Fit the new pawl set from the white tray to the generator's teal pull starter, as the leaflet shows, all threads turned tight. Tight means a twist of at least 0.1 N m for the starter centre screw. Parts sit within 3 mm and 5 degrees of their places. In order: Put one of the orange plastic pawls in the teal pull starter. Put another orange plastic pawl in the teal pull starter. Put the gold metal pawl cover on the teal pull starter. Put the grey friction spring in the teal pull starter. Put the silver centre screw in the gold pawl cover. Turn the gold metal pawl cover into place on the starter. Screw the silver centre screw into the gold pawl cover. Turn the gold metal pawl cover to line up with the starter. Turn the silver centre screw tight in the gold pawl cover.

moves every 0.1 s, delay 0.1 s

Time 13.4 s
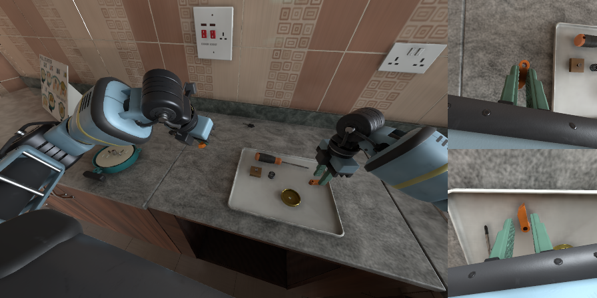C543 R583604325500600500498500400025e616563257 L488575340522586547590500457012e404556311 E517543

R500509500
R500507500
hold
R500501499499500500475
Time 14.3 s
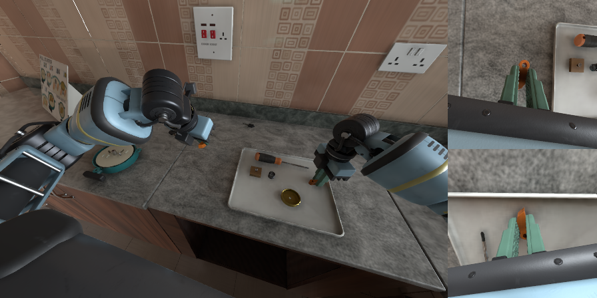C543 R583607325500600499498499400012e616564257 L488575340522586547590500457012e404556311 E517543

R500485501501499499500
R500480501503494499500
R500478501504488499500
R500479501506482498500
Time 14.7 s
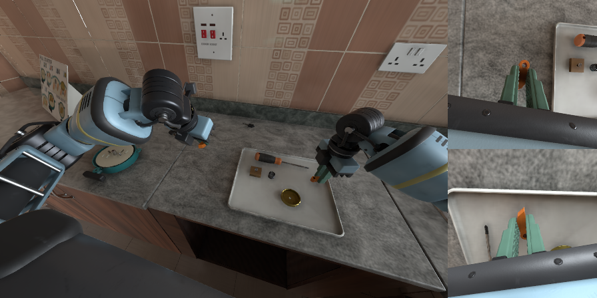C543 R583601325501600502505502400012e617561257 L488575340522586547590500457012e404556311 E517543

R500480502508479498500
R500481501508478497500
R500482499508477496500
R499483497508477495500
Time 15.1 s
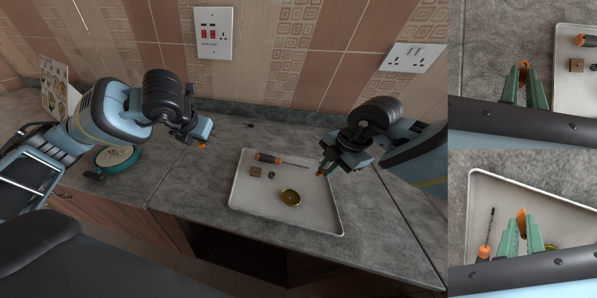C543 R583592326503599514535512407012e621558254 L488575340522586547590500457012e404556311 E517543

R498484495508478494500
R497486492508478494500
R497487489508478493500
R496488488508478492500
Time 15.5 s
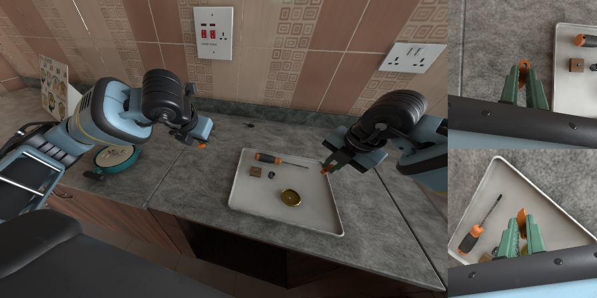C543 R582586323505596527565517426012e625555249 L488575340522586547590500457012e404556311 E517543

R496488488507478492500
R496488488507478491500
R496487488507479490500
R496487488507479489500
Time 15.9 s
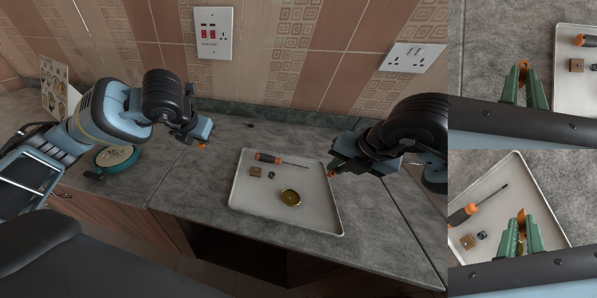C543 R580580317507592539587514454012e629553243 L488575340522586547590500457012e404556311 E517543

R496488488506480489500
R497490489505483490500
R497492492504487492500e506492492
R499496496502493496500
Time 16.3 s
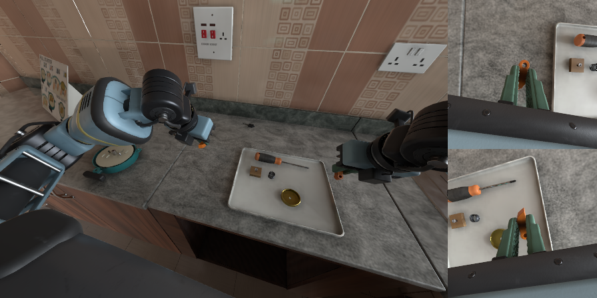C543 R578575312509587549598502480012e632550239 L488575340522586547590500457012e404556311 E517543

R500499499501498499500
hold
hold
B501501503
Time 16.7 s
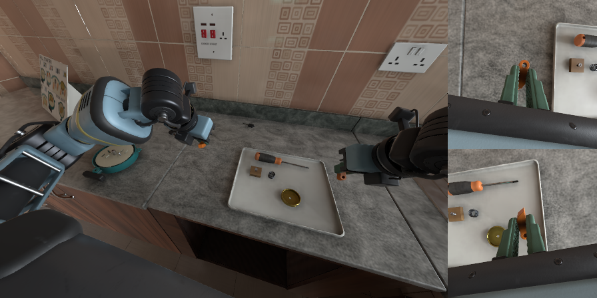C543 R578575312508585551599500484012e632550239 L488575339522586547590500457012e404556311 E517543

B502505511
R499500500 B504510523
B506515536
B508520547
